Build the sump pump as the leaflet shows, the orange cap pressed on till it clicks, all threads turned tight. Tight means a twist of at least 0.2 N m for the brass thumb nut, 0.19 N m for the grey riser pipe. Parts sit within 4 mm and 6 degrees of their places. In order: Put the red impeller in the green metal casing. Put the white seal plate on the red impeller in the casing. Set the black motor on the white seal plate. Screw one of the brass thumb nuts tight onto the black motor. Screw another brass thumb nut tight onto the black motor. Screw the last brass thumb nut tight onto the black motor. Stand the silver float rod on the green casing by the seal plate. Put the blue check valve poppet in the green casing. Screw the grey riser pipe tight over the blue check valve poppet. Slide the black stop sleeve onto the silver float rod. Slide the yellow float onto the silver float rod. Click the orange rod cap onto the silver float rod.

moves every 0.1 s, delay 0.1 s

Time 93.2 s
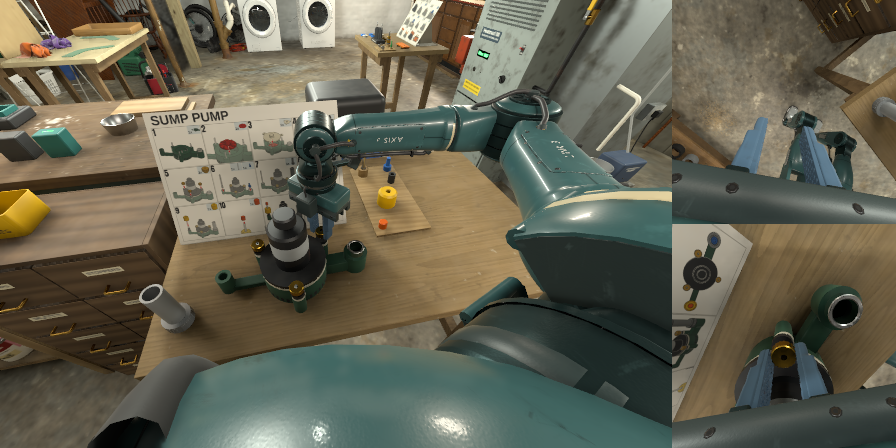C547 R492600340499600499582500443025e567543341 L377557249500600500567500574036e377530178 E469547

hold
R501501500
hold
R501501500500503499500
R501501500501518499500
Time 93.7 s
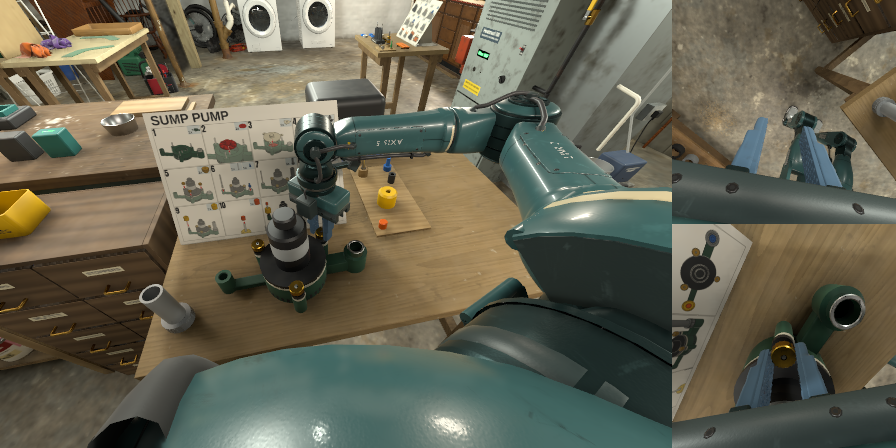C547 R492601340499600500582501443025e567543341 L377557249500600500567500574036e378530178 E469547

R501501500501535500500
R501501500500543500500e500499500
R501501500500541500510
R501501500500527500500
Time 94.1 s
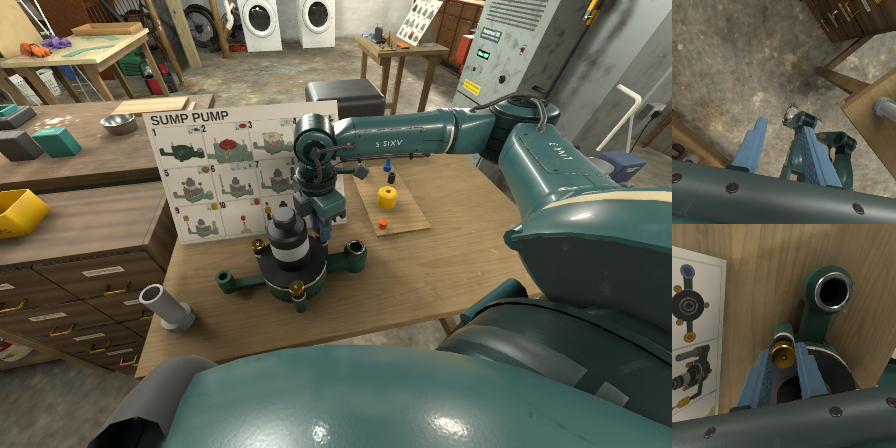C547 R492601340499600500551501414025e567543341 L377557249500600500567500574036e378530178 E469547

R499500500
R492499500499499503500
R486498498498494506500
R490499495498493505493
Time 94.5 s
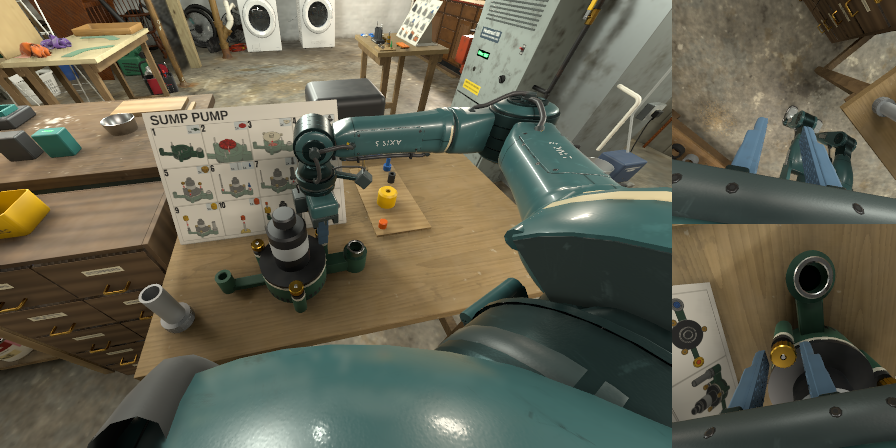C547 R490601340498600500531500405035e567544341 L377557249500600500567500574036e377530178 E469547

R501500493499494502500
R517500500500494500500
R527500509500493500500
R520500511500493499500
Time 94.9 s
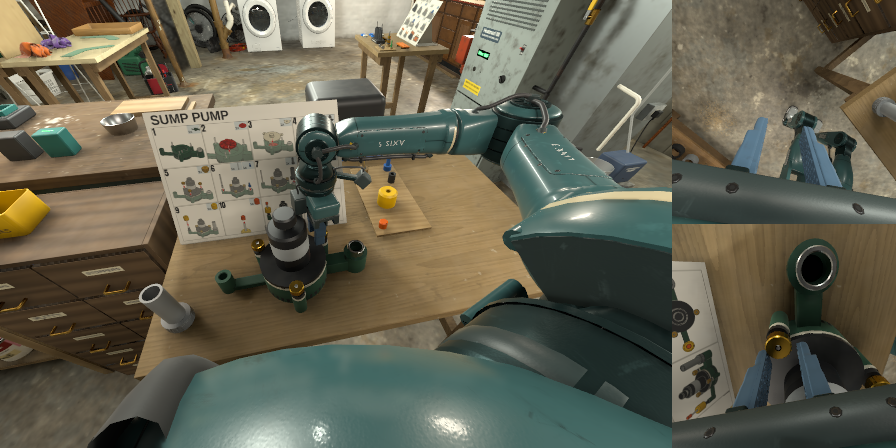C547 R491600339493600498540501408029e570544340 L377557249500600500567500574036e378530178 E469547

R503501508500494499500
R484500499500494500500
R475500488500493500500
R483499486500493500500
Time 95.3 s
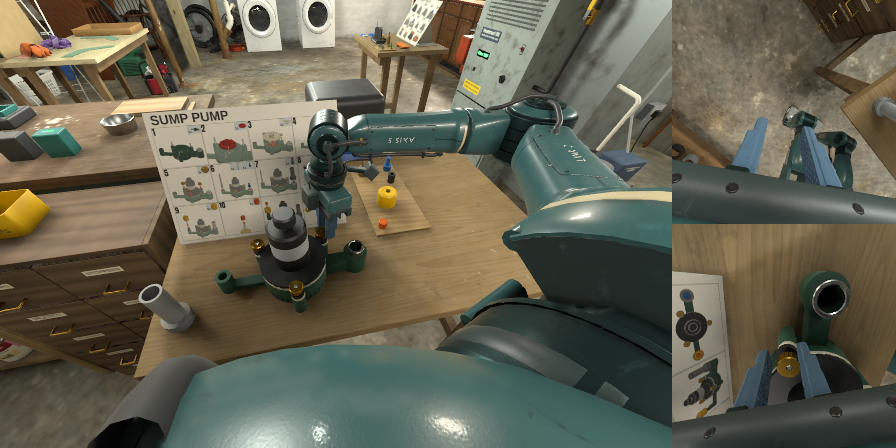C547 R493601341495600497549500413028e571544340 L377557249500600500567500574036e377530178 E469547

R498500491500494500500
R516500503500494500500
R524500514500494500500
R517501514499494500500
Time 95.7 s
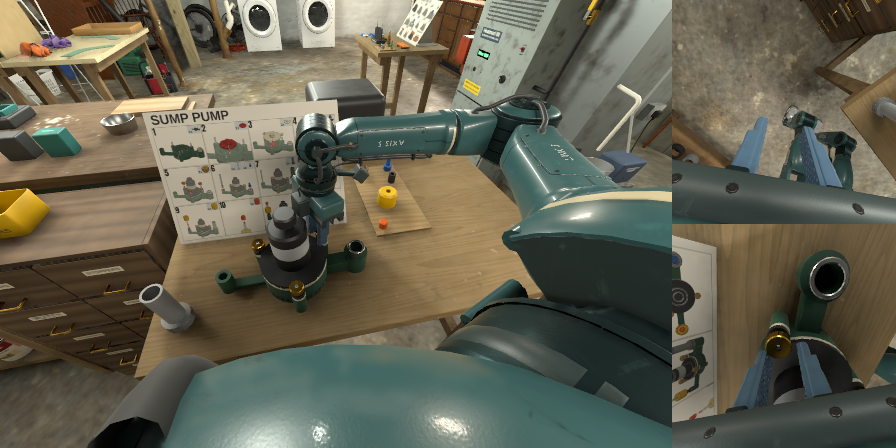C547 R491600338494600497557501418029e569544340 L377557249500600500567500574036e378530178 E469547

R502501509499493500500
R485500496500493500500e486498505
R477499484500493499500e478498507
R486499482501494500500e486500504
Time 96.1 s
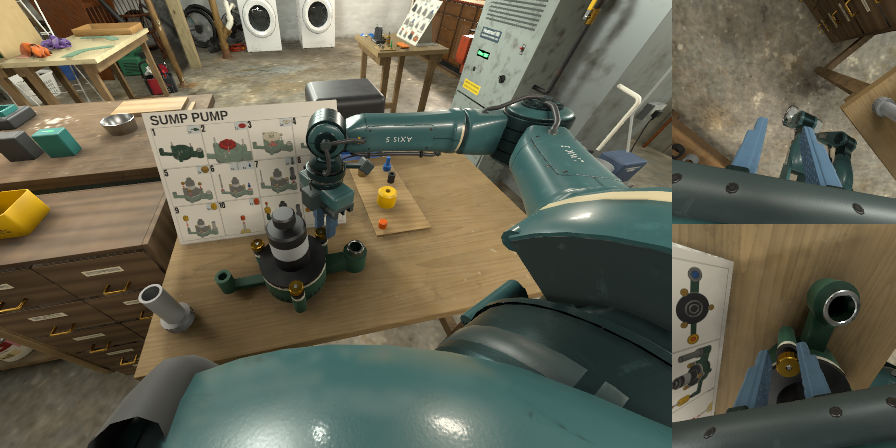C547 R492601341495600496565500424028e570544340 L377557249500600500567500574036e377530178 E469547

R499500490501494501500e501499500
R515501506500494500500
R521499519499494500500
R515499519499494500500
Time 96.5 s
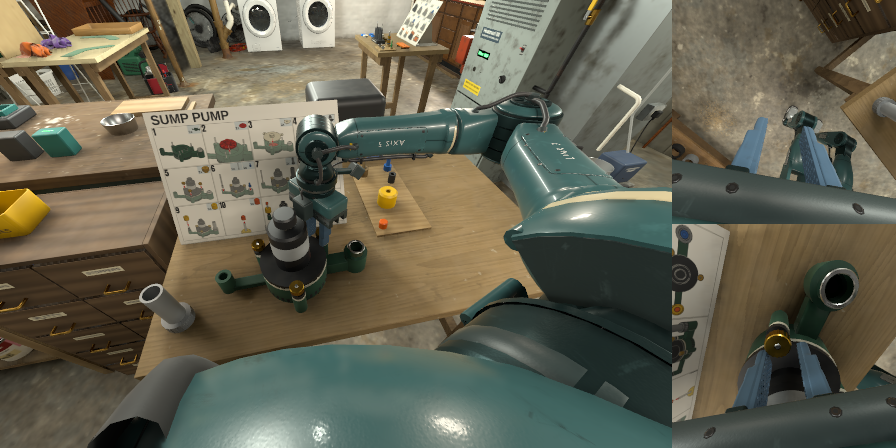C547 R491601338495600496573501431029e569544340 L377557249500600500567500574036e378530178 E469547

R501500509500493500500
R486500493500493499500
R481500480500494499500
R489500480501494500500
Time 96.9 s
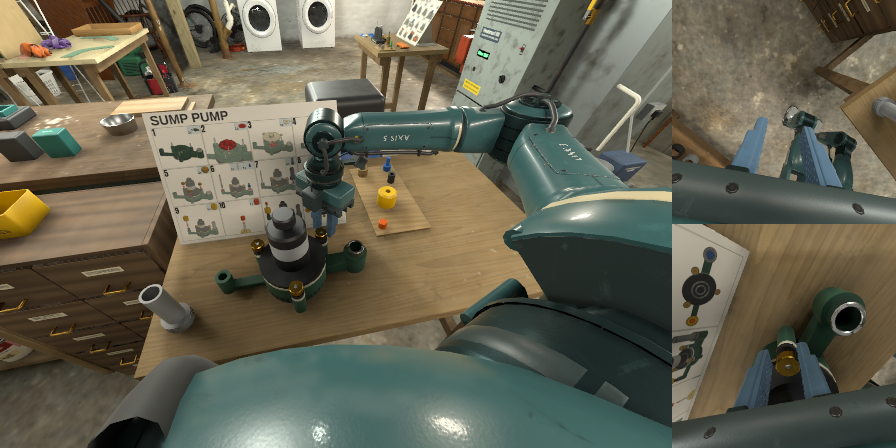C547 R492601342496600495579500439029e569544340 L377557249500600500567500574036e377530178 E469547

R501500490501494501500
R514500509500494500500
R517500522500494500500
R511500521500494499500
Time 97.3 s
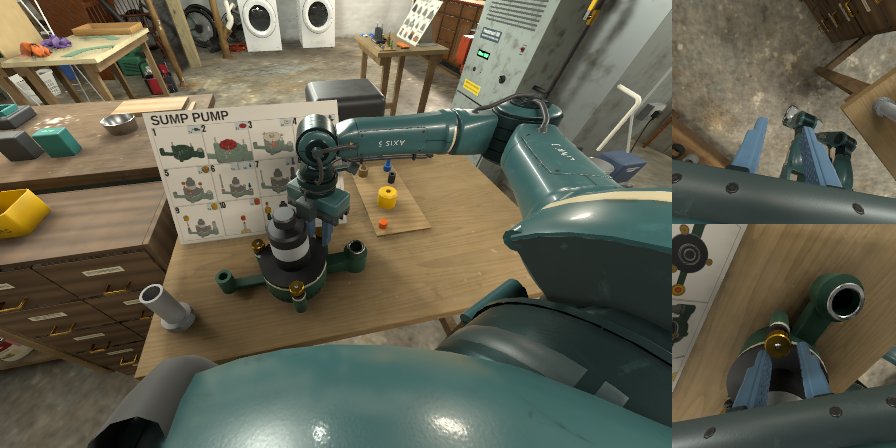C547 R491601338496600495584501447029e569544341 L377557249500600500567500574036e378530178 E469547

R499500510500493499500
R488500490500493500500
R485500476500494500500
R493500478500494501500
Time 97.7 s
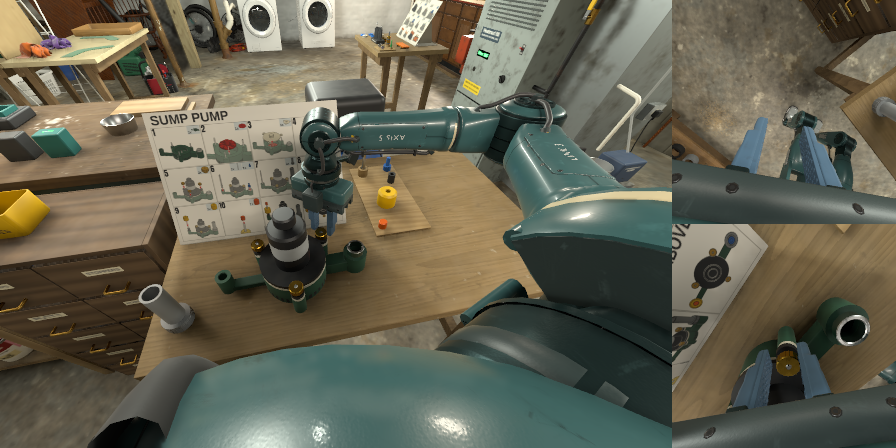C547 R492601341497600495589500455028e568544341 L377557249500600500567500574036e377530178 E469547

R503499491500494501500
R512500512500494500500
R513500525499493500500
R506500522499494499500
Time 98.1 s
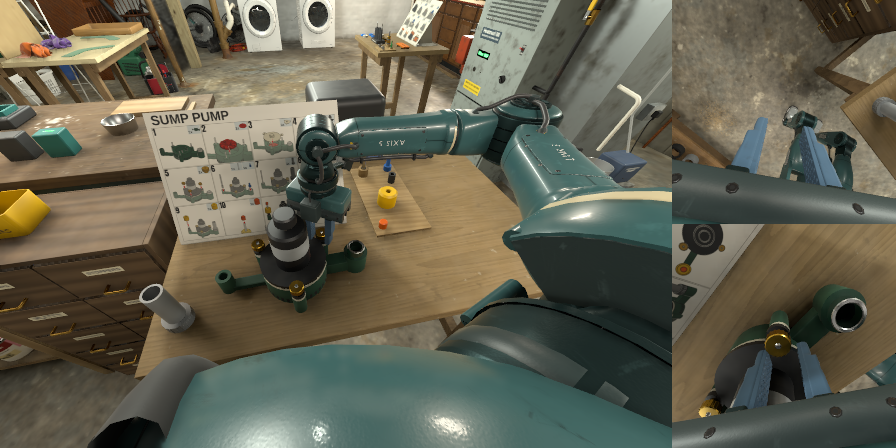C547 R492601338497600495593501464029e569544341 L377557249500600500567500574036e378530178 E469547

R497500509500494499500
R490500488501494500500e491497503
R491500474501494500500
R498500477500493500500
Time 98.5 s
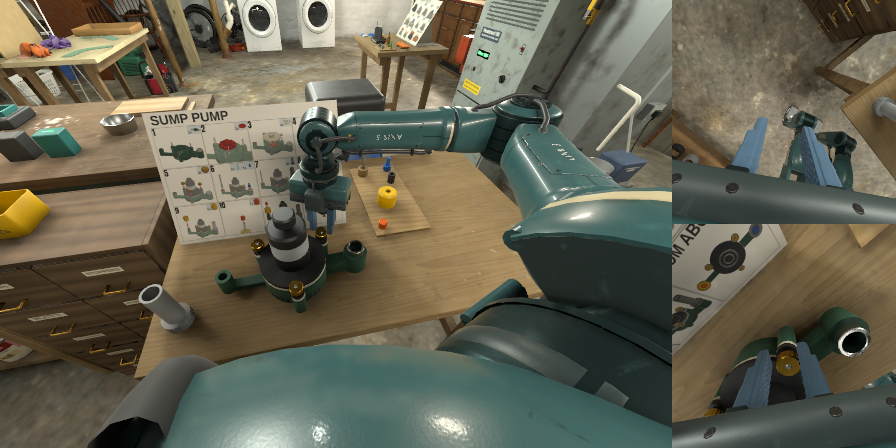C547 R492601342498600494596500473029e568544341 L377557249500600500567500574036e377530178 E469547

R505500492500493500500
R509500513499494500500
R507500527499494500500
R502500524500494499500
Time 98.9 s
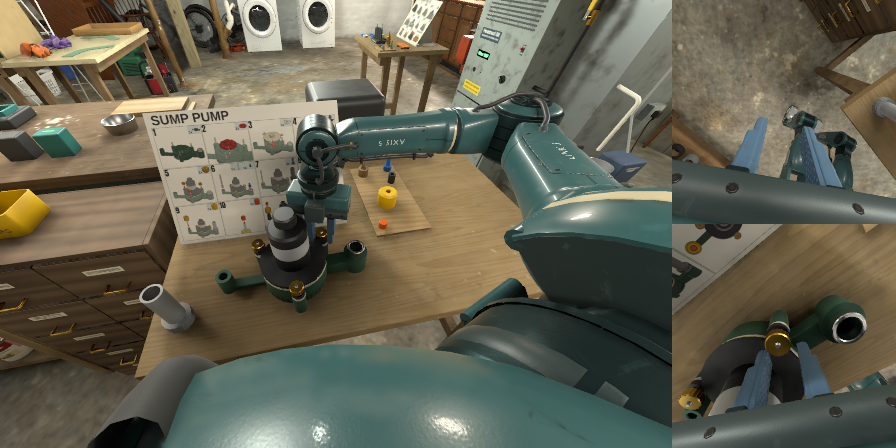C547 R492601338498600494599501483029e568543341 L377557249500600500567500574036e378530178 E469547

R496500509501494499500
R493500487501494500500
R496500473500494500500
R502499477500493500500
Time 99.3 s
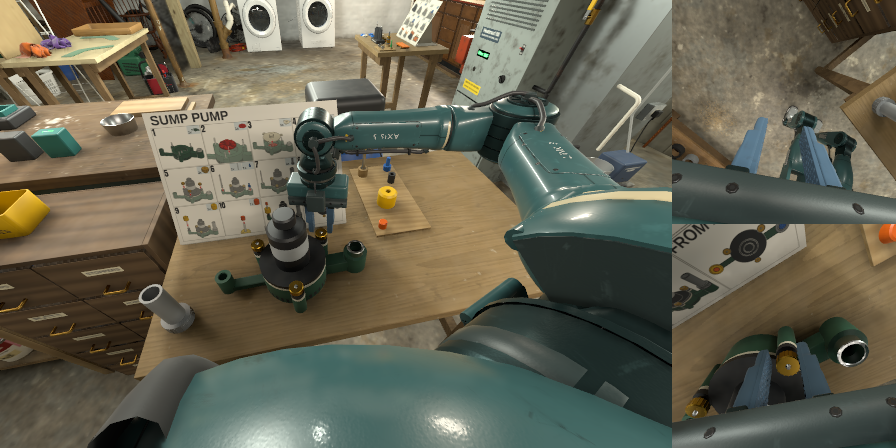C547 R491601342499600494600500492029e567543341 L377557249500600500567500574036e377530178 E469547

R506499491500494500500
R504500506503496500500
R500500512506498501500
R499500511
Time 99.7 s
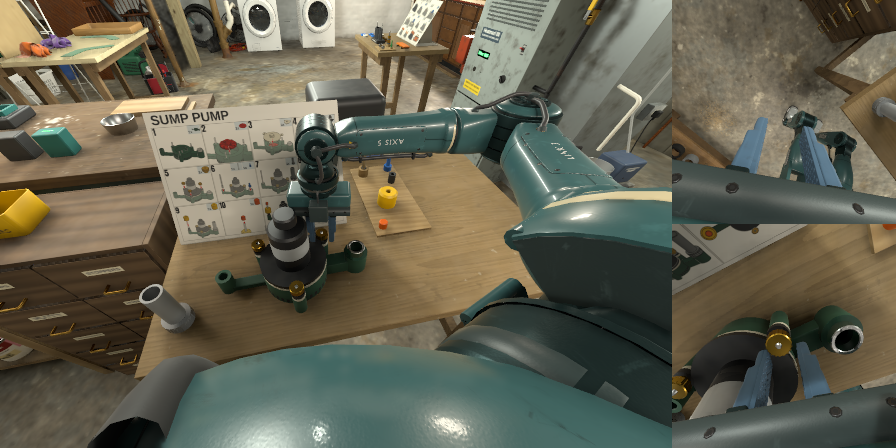C547 R492601337500600496600500501029e568544341 L377557249500600500567500574036e378530178 E469547

R499500506502500500500
hold
R500500500
hold
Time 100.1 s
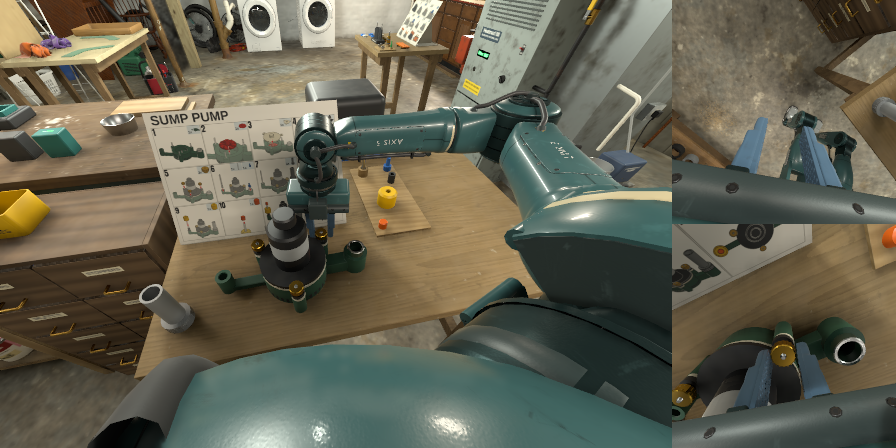C547 R492601340499600500600501501028e567543341 L377557249500600500567500574036e377530178 E469547

hold
R500500499
R498500492497500500500
R496500486494500500500
R501500489495500500500
R506500497
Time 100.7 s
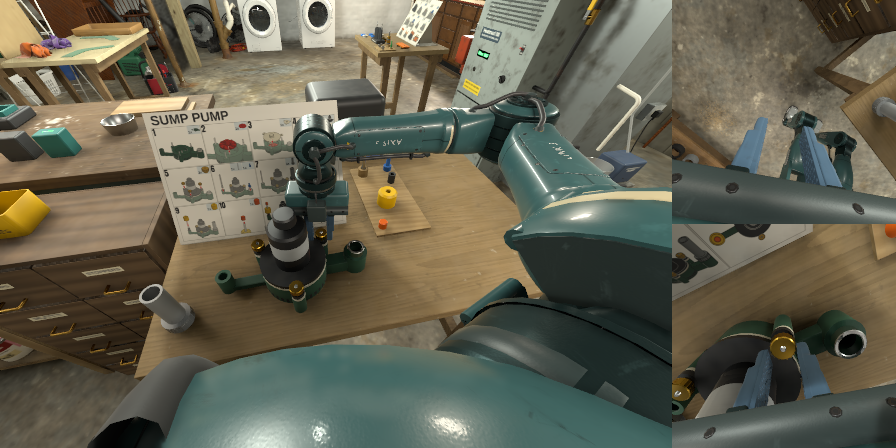C547 R491601337500600496600500501028e567544341 L377557249500600500567500574036e377530178 E469547

R507500512
R503500527
R498500524
R494500508
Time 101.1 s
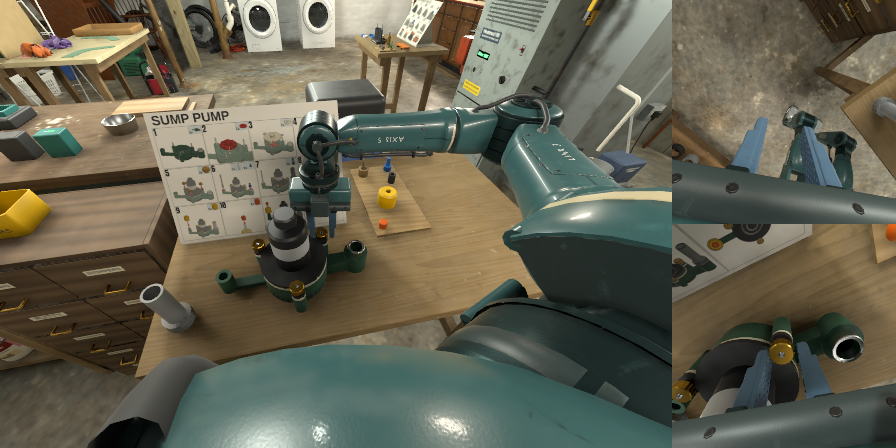C546 R493601341499600493600501501029e568544341 L377557249500600500567500574036e378530178 E469547

R494500486e493496502
R498500473
R503500477
R507500493
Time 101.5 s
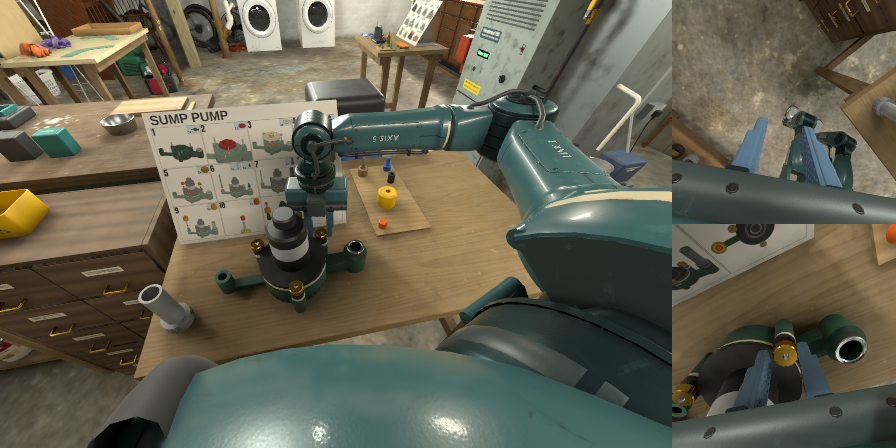C547 R491601338500600494600500501028e566543341 L377557249500600500567500574036e377530178 E469547

R507500512
R503500526
R499500524
R495500509
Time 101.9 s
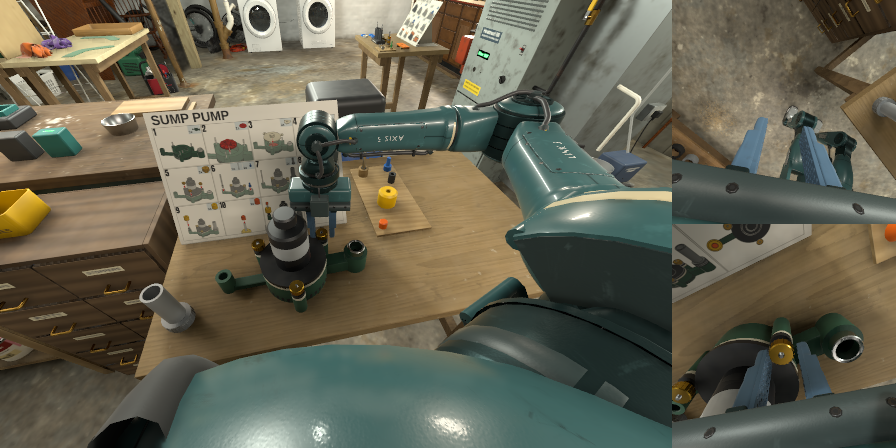C547 R492601341499600493600501501029e568543341 L377557249500600500567500574036e378530178 E469547

R494500486
R498499473
R503499477
R507500493
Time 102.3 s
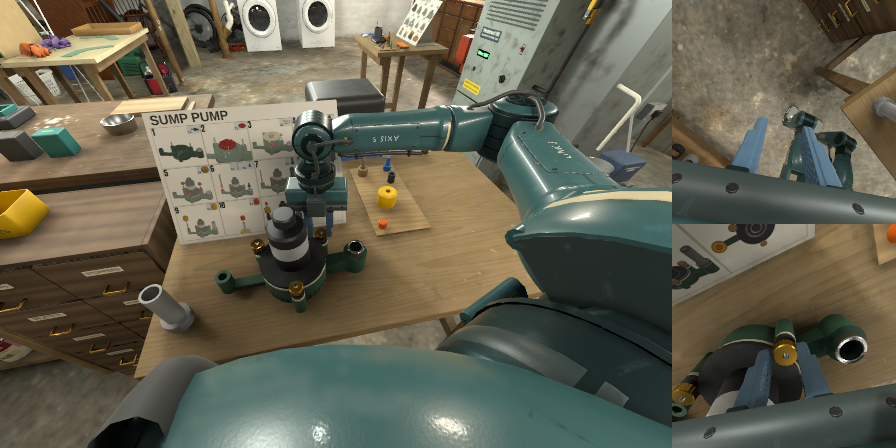C547 R491601338500600494600500501029e566543341 L377557249500600500567500574036e377530178 E469547

R506500512
R503500526
R498500524
R494500509
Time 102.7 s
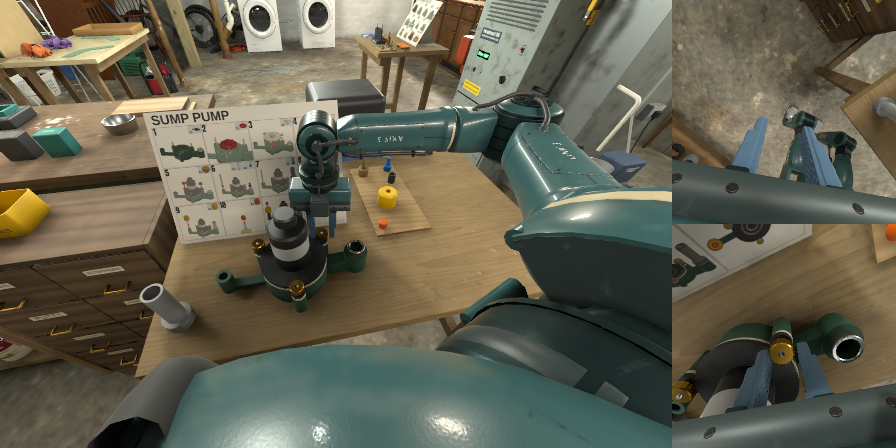C547 R493601341499600493600501501029e568543341 L377557249500600500567500574036e378530178 E469547

R495500487
R499500473
R503499477
R506499491500500500500
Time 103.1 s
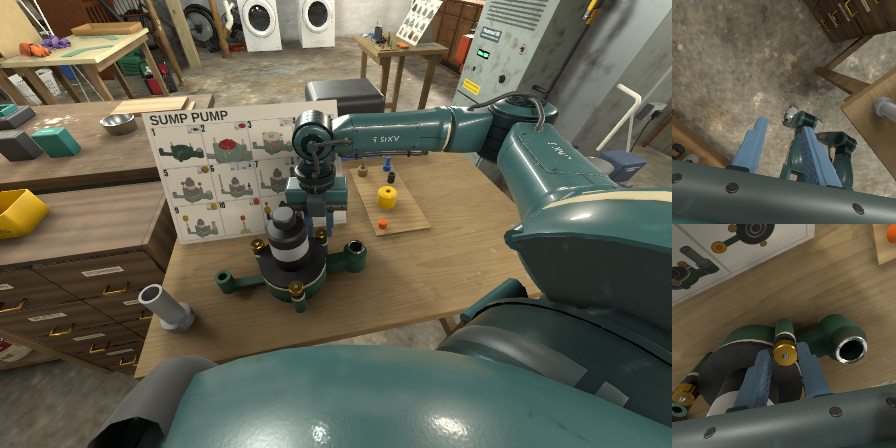C547 R491601338499600494600501501029e567544341 L377557249500600500567500574036e377530178 E469547

R504500504503499500500
R500500512506499500500
R499500512
R499500506503500500500
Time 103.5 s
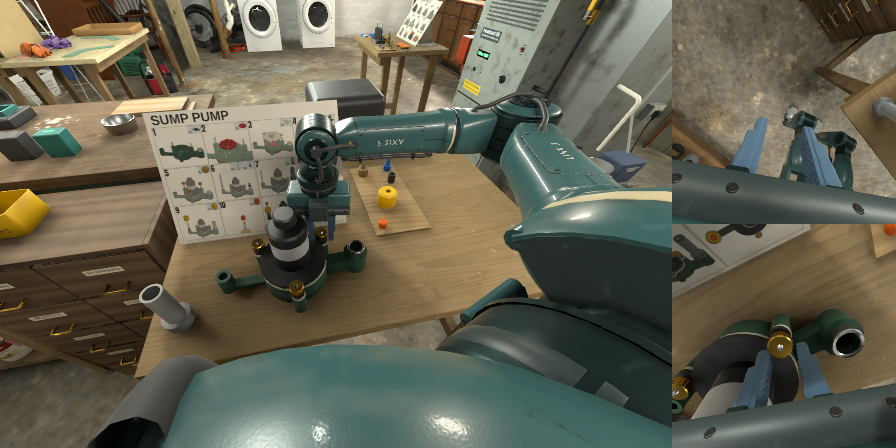C547 R492601338499600498600501501028e567544341 L377557249500600500567500574036e377530178 E469547

hold
R500500500501500500487
R500500500500500500500
hold
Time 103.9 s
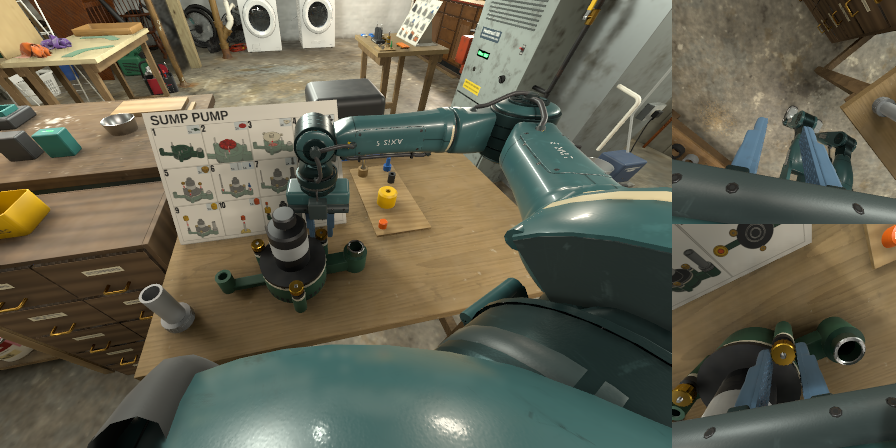C547 R492601340499600500600501501025e567543341 L377557249500600500567500574036e377530178 E469547

hold
R501500500500503500500
R501500500500517500500e500497500
R501500501500533500500
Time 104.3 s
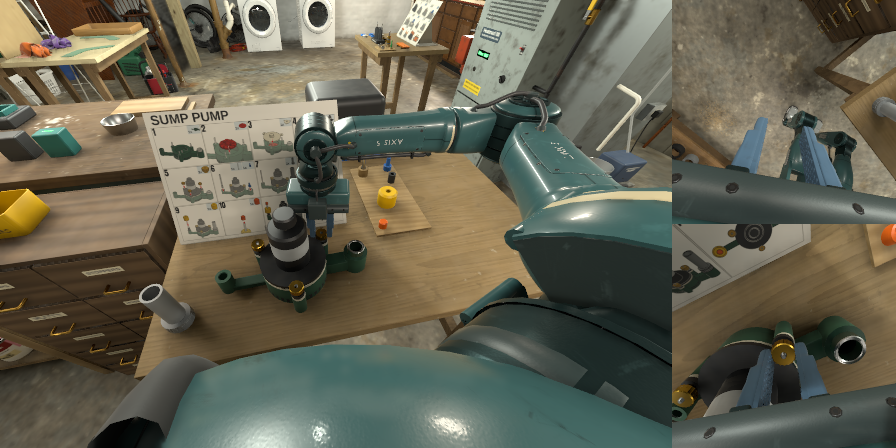C547 R492601340499600500600501496024e568543341 L377557249500600500567500574036e378530178 E469547

R501500501500541500500
R501500500500540499500
R501500500500525499500
R501500500500510500500
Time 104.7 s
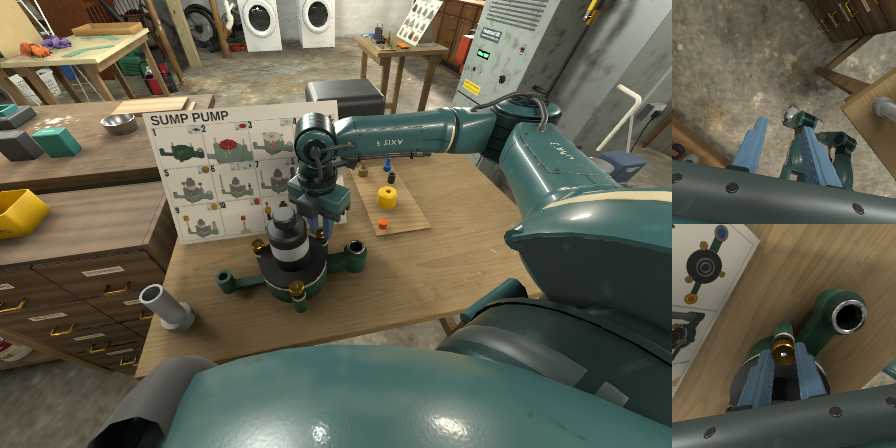C547 R492601340499600500584501445023e568543341 L377557249500600500567500574036e378530178 E469547

hold
hold
R501500500500501499517
hold
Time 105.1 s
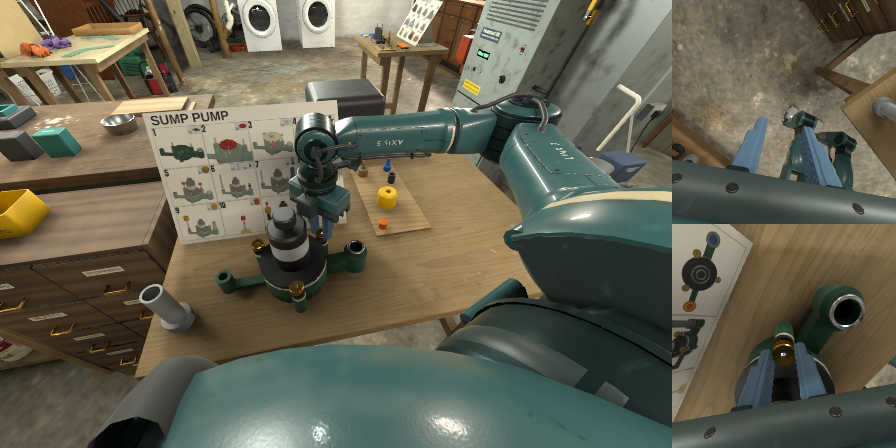C547 R492601340499600500582501442023e568544341 L377557249500600500567500574036e378530178 E469547

hold
hold
R500498500
R501486502500499500500
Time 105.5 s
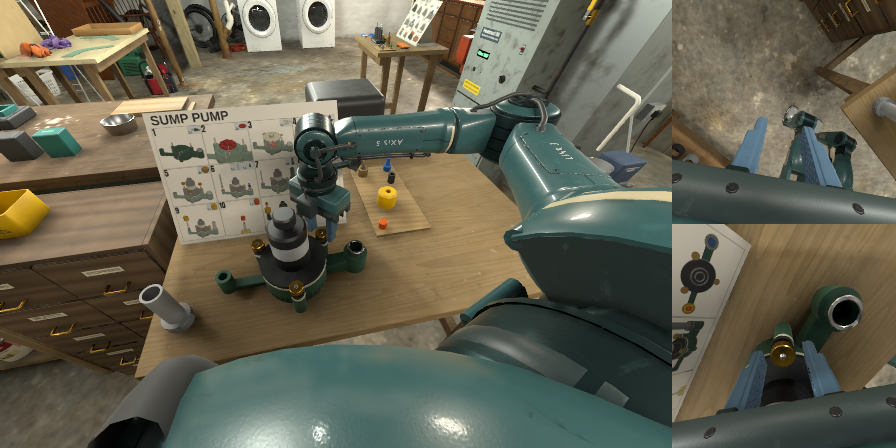C547 R492601340500600500581500442040e567544341 L377557249500600500567500574036e377530178 E469547

R504475508501498500500
R513474523502493499500
R522480538503488498500
R528485547504486497500
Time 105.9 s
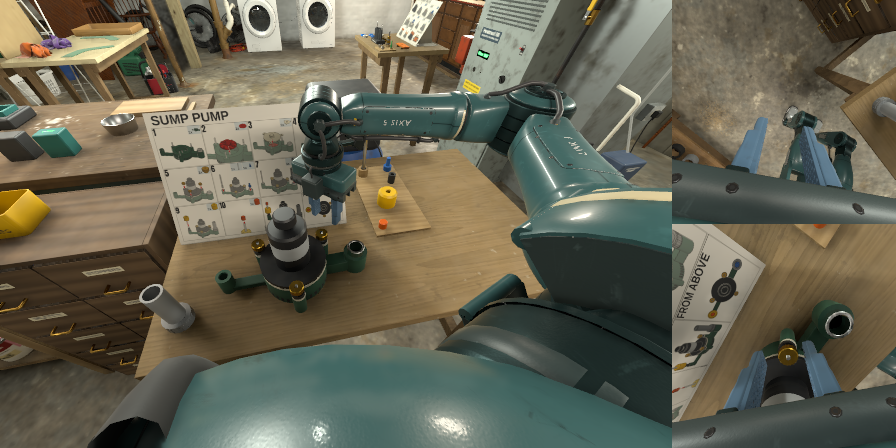C547 R496591347500600502585501448040e570540341 L377557249500600500567500574036e378530178 E469547

R529485549505486497500
R528485548505486498500e514491494
R527485548505486498500e512492495
R527486548505486498500e509495496
